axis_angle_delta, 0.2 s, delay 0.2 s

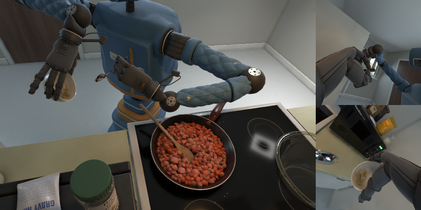R 516 56 214, 27 -20 -94, 89 43 16, 96, tips 11 -14 120, 30 110 121, 6 107 127, -22 144 97. L 345 159 256, -38 -93 -4, -72 32 -62, 0, tips 16 -36 108, 24 -51 109, 6 -44 69, -13 -41 62. Camera 772 538 644, -61 -31 -73, -52 85 8

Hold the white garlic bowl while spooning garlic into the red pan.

right position: -0.2 -0.2 0.1; rotation: 0.64 -0.54 0.55 16.2; gripper: 9.1; thumb: 0.1 1.7 0.5; index: -0.1 -1.2 0.4; middle: 0.0 -1.3 0.1; ring: 0.0 0.0 0.0
left position: 2.4 -2.8 0.0; rotation: -0.25 0.15 -0.96 4.1; thumb: 0.1 -0.5 -0.2; index: 0.0 0.4 -0.2; middle: 0.0 0.0 0.0; ring: 0.0 0.0 0.0
